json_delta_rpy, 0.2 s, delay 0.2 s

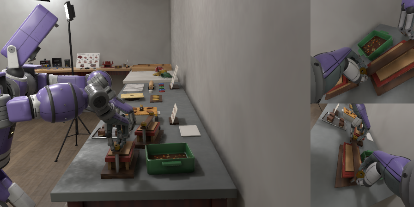R 533 -259 122, 0 -1 -100, 54 84 -1, 24, tips 15 25 125, 24 64 125, 7 64 126, -10 40 66. L 541 -54 121, 0 0 -100, -100 7 0, 22, tips 14 -27 124, 24 -64 125, 6 -64 125, -10 -41 65. Base. Camera 678 -1327 490, 0 98 -20, 100 0 -3

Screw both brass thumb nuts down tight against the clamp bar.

{"right": {"position": {"x": 0.0, "y": 0.4, "z": -0.1}, "rotation": {"roll": -0.3, "pitch": -0.3, "yaw": -19.3}, "grip": 0.05, "thumb": {"thumb_x": 0.5, "thumb_y": 3.7, "thumb_z": -2.1}, "index": {"index_x": -0.2, "index_y": -1.7, "index_z": -0.7}, "middle": {"middle_x": 0.0, "middle_y": -1.8, "middle_z": -1.1}}, "left": {"position": {"x": -0.4, "y": 0.1, "z": 0.1}, "rotation": {"roll": 0.3, "pitch": 0.0, "yaw": -19.7}, "grip": 0.06, "thumb": {"thumb_x": -1.7, "thumb_y": 0.4, "thumb_z": -0.5}, "index": {"index_x": 0.6, "index_y": 0.6, "index_z": -1.1}, "ring": {"ring_x": 0.0, "ring_y": 0.0, "ring_z": -1.3}}}
